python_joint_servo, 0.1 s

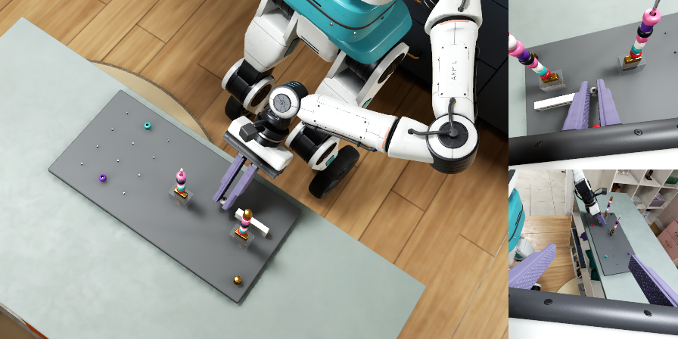R joints 80 90 -47 103 -36 88 -54, 365 -299 387, 21 80 -57, 98 -18 10, 128. L joints 85 43 -105 114 -141 71 90, 553 177 53, 63 5 -78, 8 -100 0, 14. Torso joints 354. Camera 961 460 1344, -35 -20 -91, -69 72 11
right.servo_j([1.401, 1.576, -0.813, 1.798, -0.626, 1.535, -0.942])
right.gripper.move(0.128)
left.servo_j([1.490, 0.746, -1.826, 1.997, -2.469, 1.237, 1.575])
left.gripper.move(0.014)
torso.move(0.354)

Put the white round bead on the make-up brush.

left.servo_j([1.579, 0.755, -1.775, 2.020, -2.336, 1.260, 1.479])
left.gripper.move(0.000)
